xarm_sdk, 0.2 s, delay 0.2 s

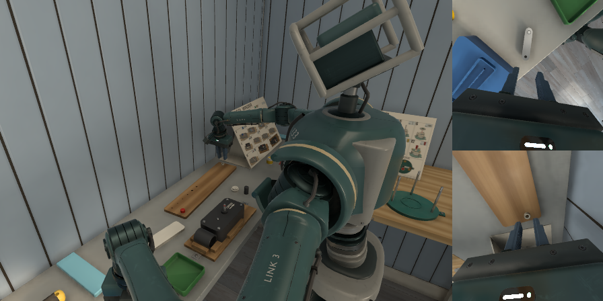R 588 -342 910, -1 -17 -99, 100 0 -1, 24. L 281 431 945, -1 -1 -100, -83 -56 1, 35. Base. Camera -48 632 1494, 48 -76 -43, -84 -54 1
right.set_servo_cartesian([588.0, -341.7, 910.1, -179.6, 9.8, 90.2])
right.set_gripper_position(184)
left.set_servo_cartesian([281.0, 431.4, 945.2, 179.5, -0.2, -56.0])
left.set_gripper_position(274)
base.move(0.0, 0.0, 0.0)

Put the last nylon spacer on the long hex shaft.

right.set_servo_cartesian([588.3, -341.8, 910.1, -179.6, 9.8, 90.1])
left.set_servo_cartesian([280.0, 439.0, 912.5, 180.0, -0.1, -53.0])
